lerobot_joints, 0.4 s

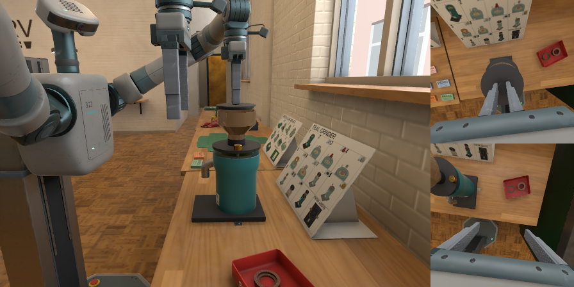R joints 139 55 -104 119 126 -100 63, 431 -292 392, 0 0 -100, 0 -100 0, 128. L joints 119 15 -91 86 -63 98 -107, 569 7 385, 0 0 -100, 0 -100 0, 22. Torso joints 602. Base. Camera 508 -823 449, -1 97 -24, 100 0 -2
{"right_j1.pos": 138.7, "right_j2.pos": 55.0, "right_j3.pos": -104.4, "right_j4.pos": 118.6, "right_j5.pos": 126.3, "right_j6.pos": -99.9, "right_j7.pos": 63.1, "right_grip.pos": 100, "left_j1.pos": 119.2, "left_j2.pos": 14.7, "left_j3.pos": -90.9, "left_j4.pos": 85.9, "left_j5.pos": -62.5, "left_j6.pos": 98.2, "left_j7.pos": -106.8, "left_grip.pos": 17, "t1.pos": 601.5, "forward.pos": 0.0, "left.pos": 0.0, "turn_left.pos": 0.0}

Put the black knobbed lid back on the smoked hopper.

{"right_j1.pos": 138.7, "right_j2.pos": 55.0, "right_j3.pos": -104.4, "right_j4.pos": 118.6, "right_j5.pos": 126.3, "right_j6.pos": -99.9, "right_j7.pos": 63.1, "right_grip.pos": 100, "left_j1.pos": 118.4, "left_j2.pos": 14.9, "left_j3.pos": -91.1, "left_j4.pos": 86.5, "left_j5.pos": -62.9, "left_j6.pos": 97.6, "left_j7.pos": -106.6, "left_grip.pos": 11, "t1.pos": 601.5, "forward.pos": 0.0, "left.pos": -0.1, "turn_left.pos": 0.0}
